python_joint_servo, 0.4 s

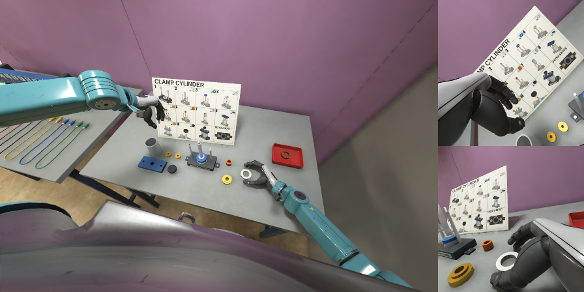R joints 11 24 -44 76 -49 17 131, 414 -34 16, 1 87 -49, 98 9 18, 62, tips 18 8 124, 21 85 125, 4 86 126. L joints 80 81 -88 125 52 -58 55, 432 344 237, 0 0 -100, -100 0 0, 27, tips 15 -26 124, 24 -68 125, 6 -68 126. Torso joints 438. Base. Head 14 54. Camera 102 18 634, 57 14 -81, 25 -97 0
right.servo_j([0.197, 0.427, -0.762, 1.334, -0.853, 0.304, 2.291])
right.gripper.move(0.062)
right.move_thumb(0.018, 0.008, 0.124)
right.move_index(0.021, 0.085, 0.125)
right.move_middle(0.004, 0.086, 0.126)
left.servo_j([1.389, 1.409, -1.528, 2.184, 0.911, -1.018, 0.966])
left.gripper.move(0.027)
left.move_thumb(0.015, -0.026, 0.124)
left.move_index(0.024, -0.068, 0.125)
left.move_middle(0.006, -0.068, 0.126)
torso.move(0.438)
base.move(0.000, 0.000, 0.000)
head.move(0.249, 0.948)

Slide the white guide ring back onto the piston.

right.servo_j([0.194, 0.424, -0.758, 1.332, -0.855, 0.305, 2.284])
right.gripper.move(0.038)
right.move_thumb(0.015, 0.021, 0.124)
right.move_index(0.021, 0.075, 0.125)
right.move_middle(0.004, 0.074, 0.126)
